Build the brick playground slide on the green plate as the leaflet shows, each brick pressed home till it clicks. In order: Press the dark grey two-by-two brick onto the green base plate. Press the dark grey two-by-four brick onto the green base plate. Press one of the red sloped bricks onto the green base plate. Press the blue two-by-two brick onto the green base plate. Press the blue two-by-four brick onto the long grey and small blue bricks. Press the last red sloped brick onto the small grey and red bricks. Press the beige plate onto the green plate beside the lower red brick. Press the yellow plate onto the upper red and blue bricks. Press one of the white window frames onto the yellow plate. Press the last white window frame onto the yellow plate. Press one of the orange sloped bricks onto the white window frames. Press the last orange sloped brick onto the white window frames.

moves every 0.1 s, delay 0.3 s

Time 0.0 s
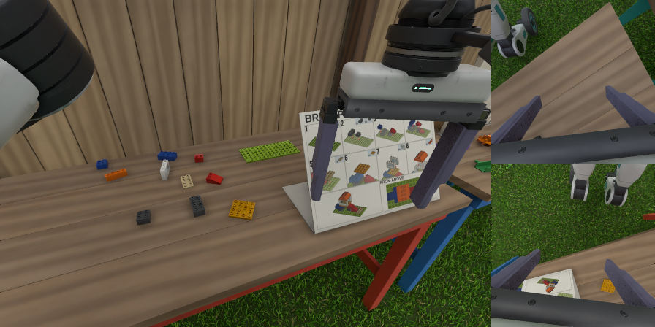C534 R542558311500600500401500512128e602503267 L382579307500600500401500512128e456507297

hold
R500498500 L500497500
R500491500e500491500 L500491500e500491500
R500483500e500482500 L500483500e500482500
R500476500e500477500 L500477500e500478500
R500474500e499477500 L500474500e500477499
R500476500e499478500 L500476500e500478499
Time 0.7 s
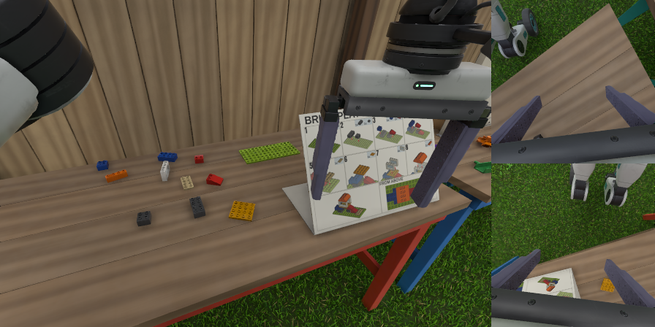C534 R542557311500600500401500512128e602504267 L382578307500600500401500512128e456508296

R500479500e500480500 L500479500e500480500
R500480500e500480500 L500480500e500480500
R500482500e500480500 L500482500e500480500
R500487500e501482501 L500487500e500482501
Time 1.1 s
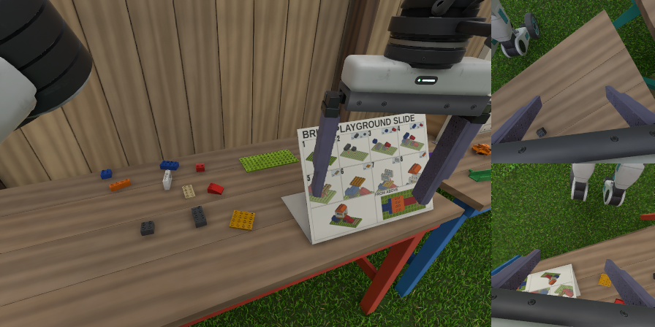C534 R542556311500600500401500512128e601503267 L382577307500600500401500512128e457507296

hold
hold
hold
hold
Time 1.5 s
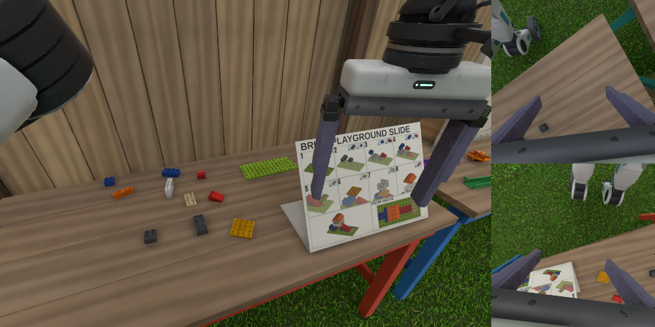C534 R542558311500600500401500512128e601503267 L382578307500600500401500512128e456508296

hold
B501500501
B506500509
B516500522
R499500501 L499501500 B528501536
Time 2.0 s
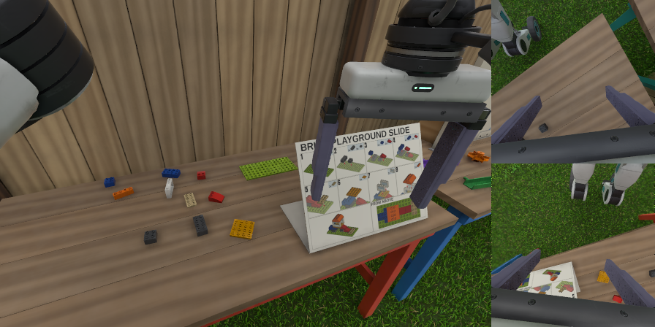C534 R542558311500600500401500512128e602503267 L382578307500600500401500512128e456507296

B538502549
B546502559
R499500501 L499500500 B551503567
B554504571
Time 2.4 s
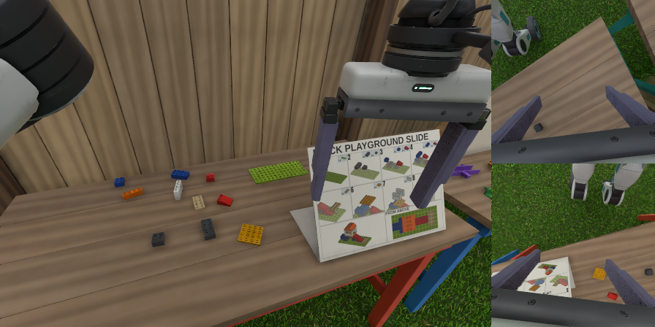C533 R542558311500600500401500512128e601503267 L382578307500600500401500512128e456507297

B555504572
R499500500 B553503570
B549503566
B544503558
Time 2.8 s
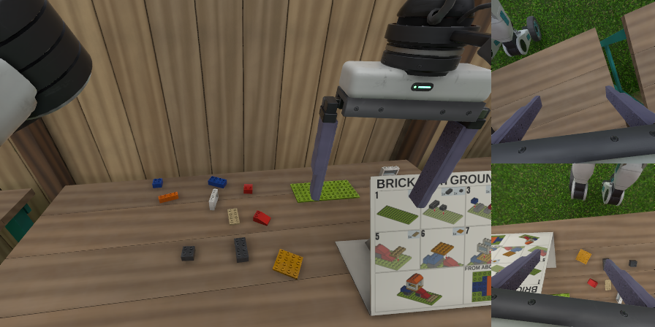C534 R542558311500600500401500512128e601503267 L382578306500600500401500512128e456507296

B536502548
B526501535
L501499499 B515500521
R501499498
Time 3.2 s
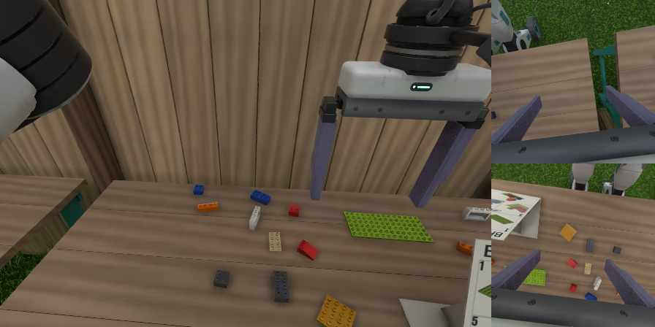C534 R542558311500600500401500512128e601503267 L382578306500600500401500512128e456507296

L501499500
hold
hold
hold
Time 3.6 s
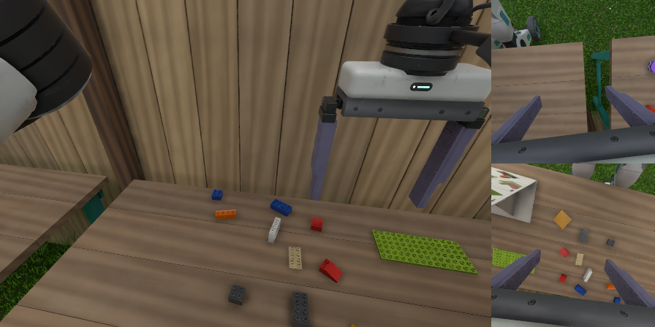C534 R542558311500600500401500512128e601503267 L382578306500600500401500512128e456507296

hold
hold
R493504501500501500460
R484511502500502500460
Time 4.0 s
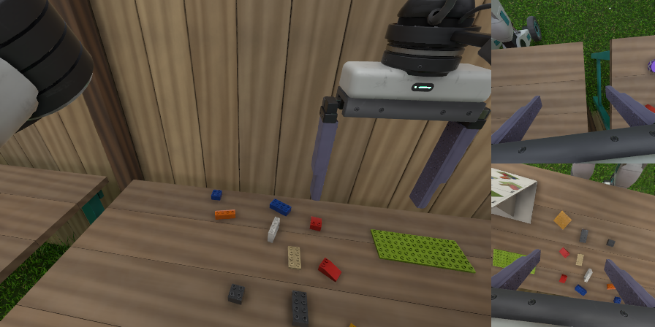C534 R542558311500600500401500512128e602503267 L382578307500600500401500512128e456507296

R476523504500502500460
R471535504500503500460
R469542504500504500460
R468544505500504500500e478510519
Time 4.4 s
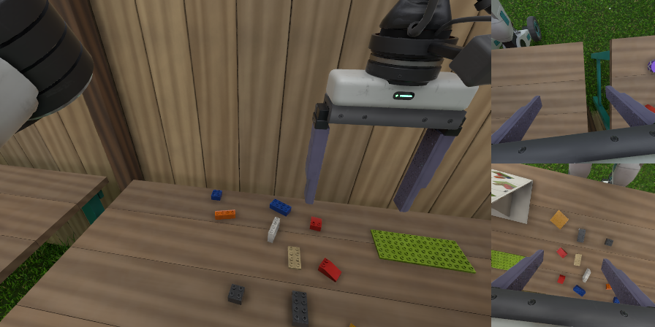C534 R537561312500600500401500513106e600503269 L382578307500600500401500512128e456507296

R468545505500503501500e476511519
R469545504500503501500
R470545505501503500500
R471545505501503500500
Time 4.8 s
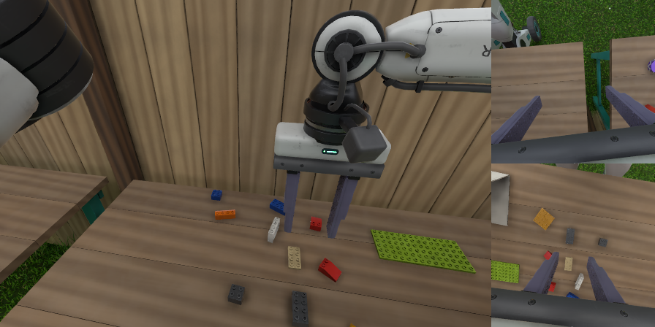C534 R524579314501600499402501519055e591507277 L382578307500600500401500512128e456507296

R471546504501503501500
R472546504500503501500
R472546504500503501500
R473546504501503500500e470524510
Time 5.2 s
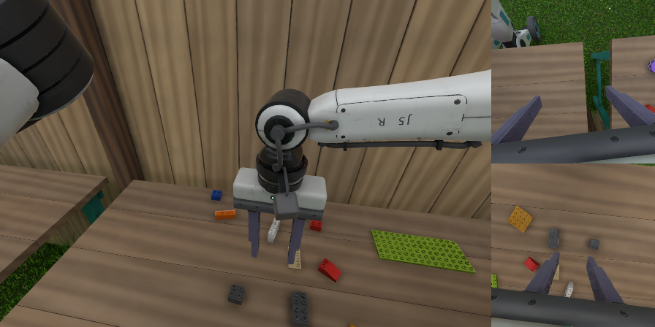C534 R511599316501600500403501523055e579515286 L382579307500600500401500512128e457507296

R477542504501503500500e473521507
R482536503
R489526502
R494517501501501501500
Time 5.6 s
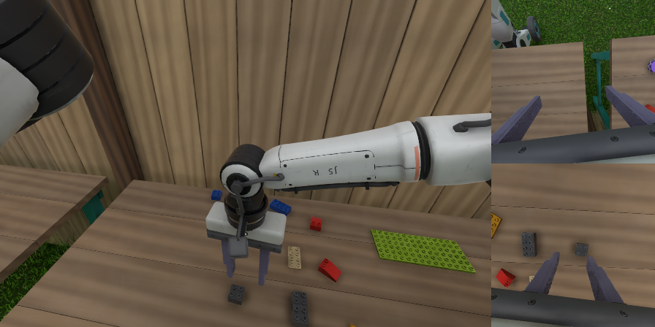C534 R499620317501600499404501528055e566526291 L382578307500600500401500512128e456507296

R498508501
hold
R500500500
hold
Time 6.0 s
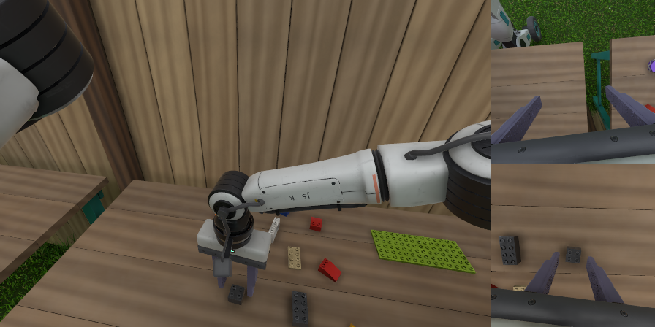C534 R495630318500600500404500529055e559534293 L382579307500600500401500512128e456507296

R500501500
R500505499500498500500
R500510499
R500514500500498500500
R501516500500499500460
R501512500500500500460
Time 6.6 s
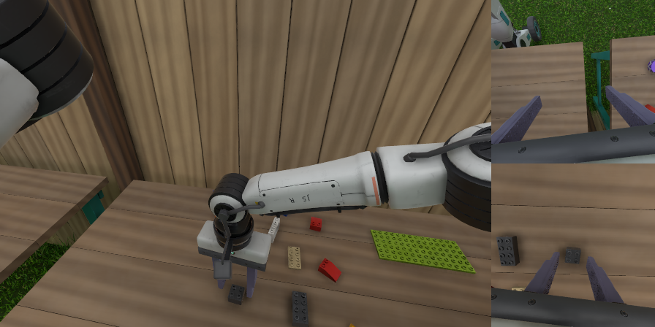C534 R494631318500600500404500528055e559535293 L382578307500600500401500512128e456507296

R500507500500500500460
R499503500500500500460
R500501500500500500469
hold
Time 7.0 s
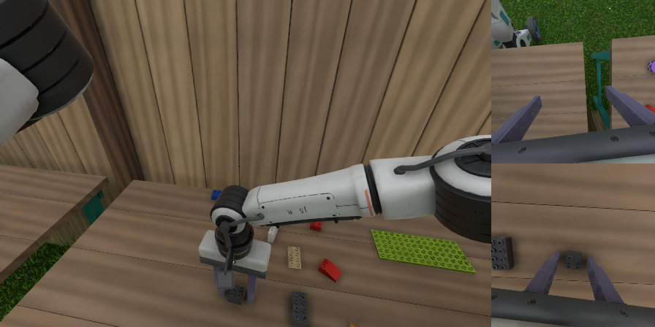C534 R495637318500600500404500527047e559538293 L382578307500600500401500512128e456507296

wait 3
R501489500
R504476501500502500500
R514464504500505500500
R525460506499509500500
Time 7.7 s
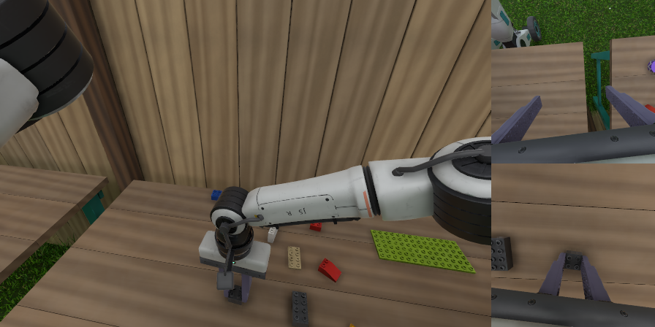C534 R495637318500600500404500527031e558539293 L382579307500600500401500512128e456507297

R535463509499512500500
R542471510499515499500e534478490
R547479511500516499500e536482488
R549485512500517500500e536489488
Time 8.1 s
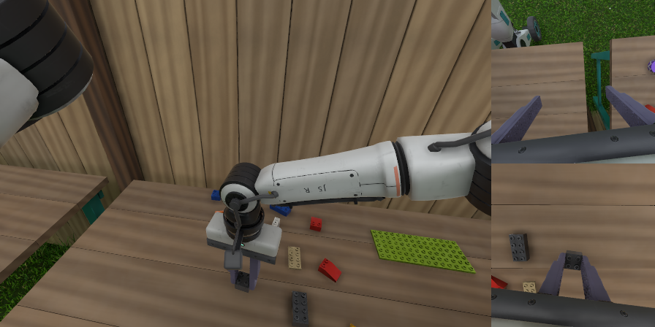C534 R500624320500600500406499534031e566530292 L382579307500600500401500512128e456507297

R551490513499517500500e535493487
R551494513499518499500
R551496513500518499500
R551498513500518499500
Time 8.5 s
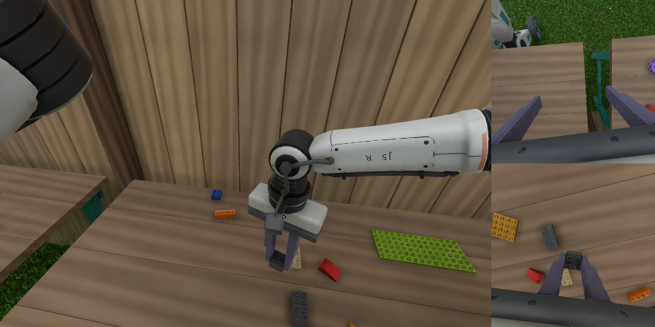C534 R520613324500600500417499555031e582523287 L382578307500600500401500512128e456507296

R551500513500518500500
R551502513500517500500
R551504513500517499500
R551505513500518499500e517503488
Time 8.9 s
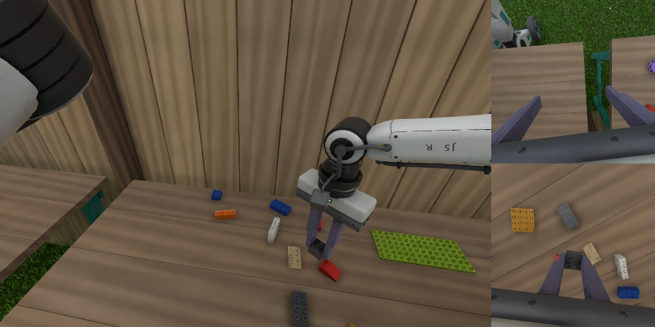C534 R542611330500600500435500576031e595522281 L382578307500600500401500512128e456507296

R551506513501518499500e515503489
R551506513501517500500e513506492
R551509513500517500500
R550510513500518499500
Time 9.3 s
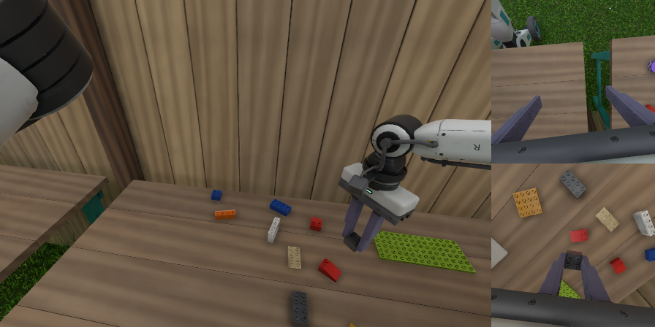C534 R565613335500600499457501590031e605524275 L382578307500600500401500512128e456507296

R550512513500518499500
R549513513500517499500
R549516512501517500500
R547518512501516499500
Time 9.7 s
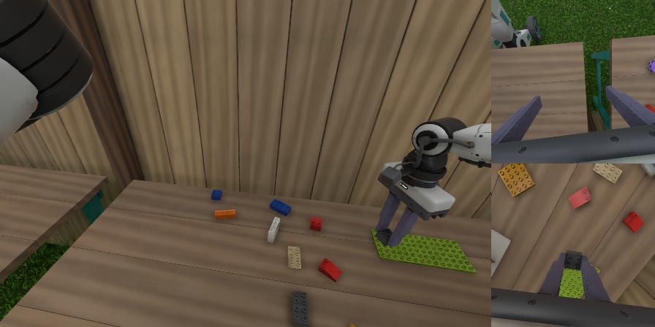C534 R587616341500600499483500598031e610528272 L382578307500600500401500512128e456507296

R541520510501514499500
R531521509500511499500
R519519506500507499500
R509515503
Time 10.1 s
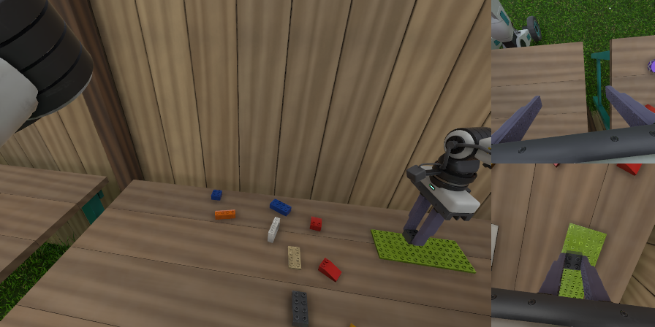C534 R609623346500600500508500600031e610536273 L382578307500600500401500512128e456507296

R503510502
R501506501501500500500
R500503501
hold
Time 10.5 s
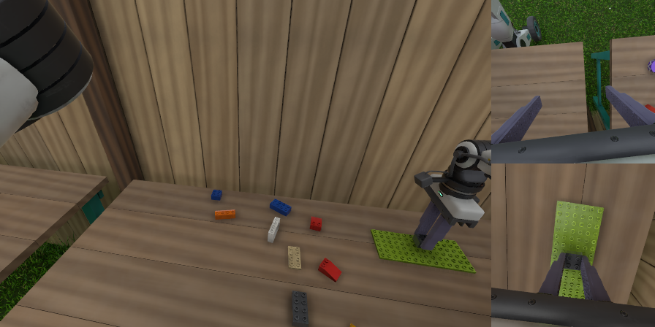C534 R618631348500600499520501598031e606543277 L382578307500600500401500512128e456507296

hold
hold
R500501498
R500502497
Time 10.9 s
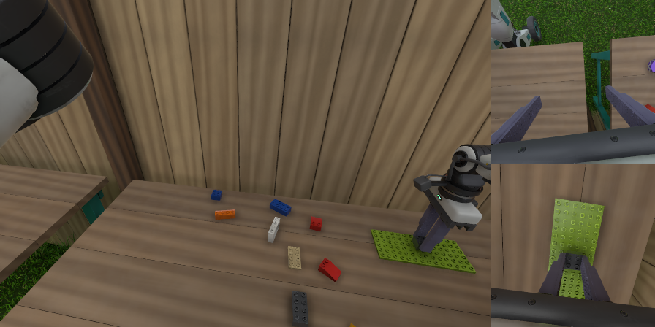C534 R618633348500600500520500598031e606544277 L382578307500600500401500512128e456507296

R500502498
R500503500
R500504500
R499504500
R500505500
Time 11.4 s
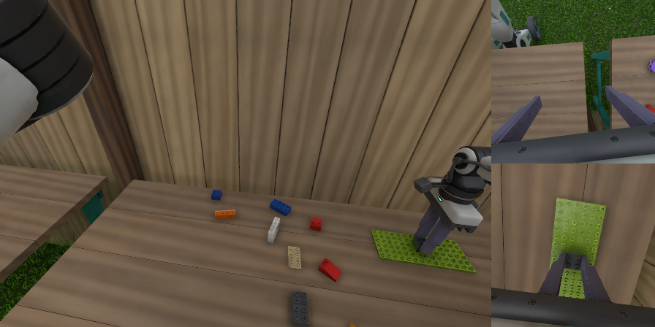C534 R618634347500600500520500598031e607544276 L382578307500600500401500512128e456507296

R500507500
R500510500
R500513500
hold
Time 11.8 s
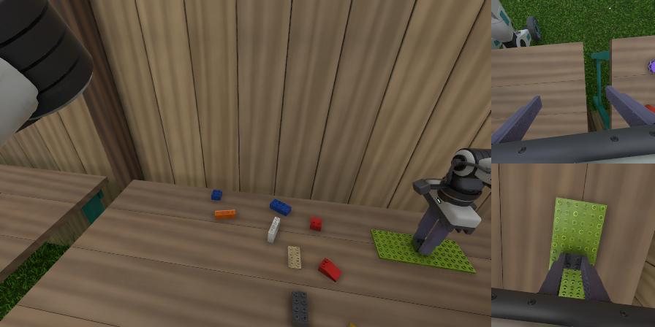C534 R618635348500600500520500598031e607545277 L382578307500600500401500512128e457507297

hold
hold
R500506499
R500501499499500500514
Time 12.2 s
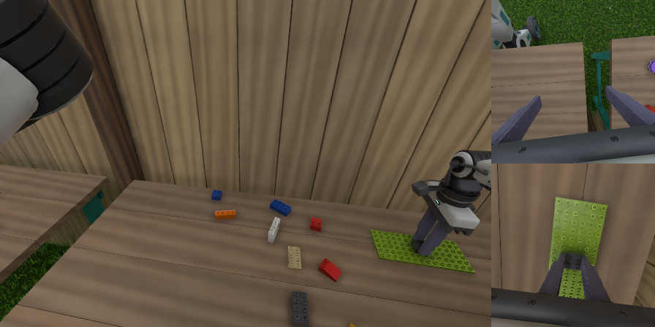C534 R619636348500600500520500598031e606546278 L382578307500600500401500512128e457507297

hold
R500500500500500500500
hold
hold
R500500500
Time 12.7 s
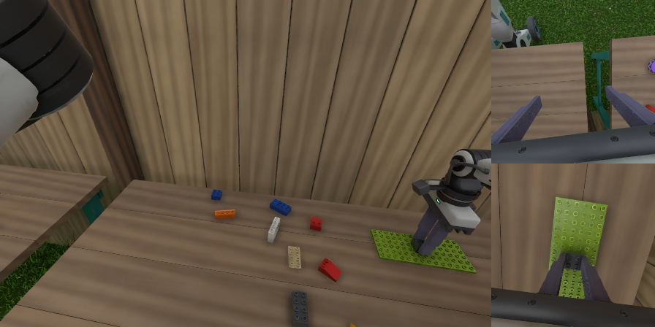C534 R618635347500600500520500598032e606546277 L382578307500600500401500512128e456507296

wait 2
R500488500
R497475499500502500510
R485470493500508500500e511473491
R471475487500514500500e513470487
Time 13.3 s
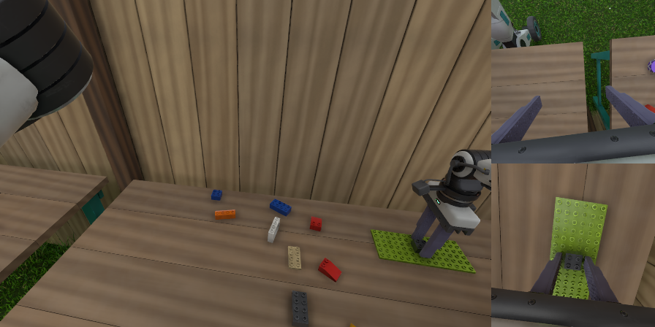C534 R618636347500600500520500598045e606546277 L382578307500600500401500512128e456507296

R461484483500519500500e513478486
R456492481499521500500e510488488
R454498480499523501500e506491492
R453501480500523501500e501489497
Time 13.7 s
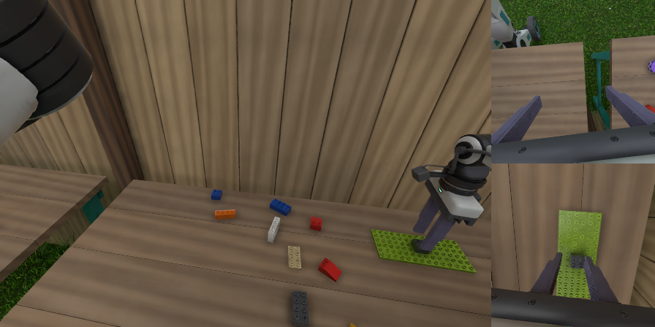C534 R612625345501600500531499595048e611535273 L382578307500600500401500512128e456507296

R453503480500523500500e498489499
R453504480499524501500
R453506479499524501500
R453506480500523500500e493502507
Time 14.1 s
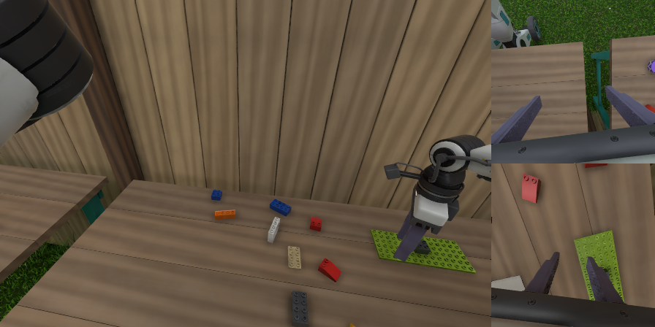C534 R592623337501600500560499580055e613530269 L382578307500600500401500512128e456507296

R453506480500523500500
R454507480500524501500
R454506480500524501500
R453506480500523501500
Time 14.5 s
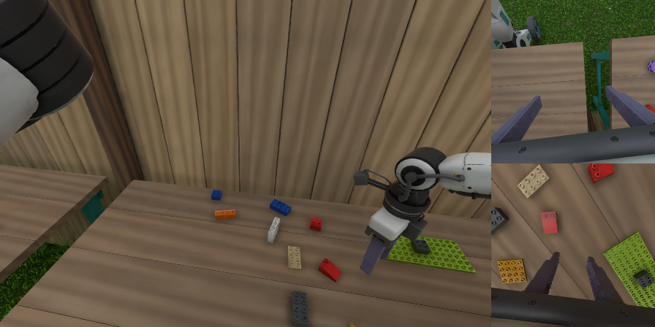C534 R572625328501600500584499555055e611528271 L382578307500600500401500512128e456507296

R453506480500523501500
R455506481499523501500
R460504483499521500500
R465503485500518500500e475496513
